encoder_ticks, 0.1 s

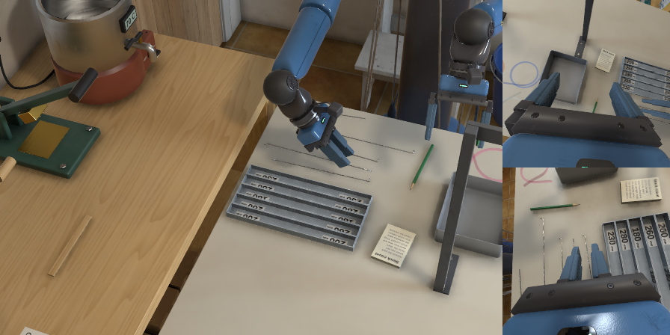R joints 6 15 70 40 -87 85, 526 -116 68, 4 64 -77, 100 -5 0, 22. L joints -19 -2 114 -13 -76 -160, 536 110 198, 63 2 -78, 3 -100 0, 94. Torso joints 785. Camera 1756 120 1453, -62 -23 -75, -29 96 -5
2112,2214,2843,2501,1054,3010,22,1831,2030,3345,1898,1186,222,94,785

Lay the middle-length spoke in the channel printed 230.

2112,2213,2851,2501,1050,3012,22,1831,2031,3349,1898,1181,221,94,783
